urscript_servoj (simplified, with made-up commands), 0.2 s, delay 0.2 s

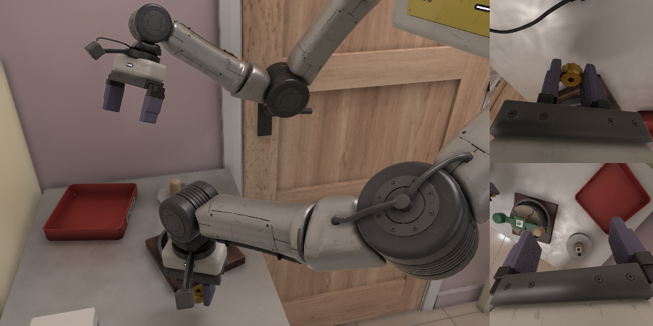R joints 24 12 5 100 29 -102 147, 565 -286 284, 37 29 -88, 61 -79 0, 94. L joints 47 7 -79 62 -130 74 115, 508 11 60, 0 0 -100, 86 -52 0, 28. Torso joints 669. Base. Camera 592 510 611, -28 -82 -51, -95 32 0
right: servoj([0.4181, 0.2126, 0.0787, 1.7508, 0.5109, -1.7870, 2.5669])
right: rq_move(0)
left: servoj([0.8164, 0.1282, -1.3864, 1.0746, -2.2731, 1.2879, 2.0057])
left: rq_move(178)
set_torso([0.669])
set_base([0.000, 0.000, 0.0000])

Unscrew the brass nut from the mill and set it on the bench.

left: servoj([0.7787, 0.0622, -1.3973, 0.8969, -2.2869, 1.1774, 1.9399])
left: rq_move(194)
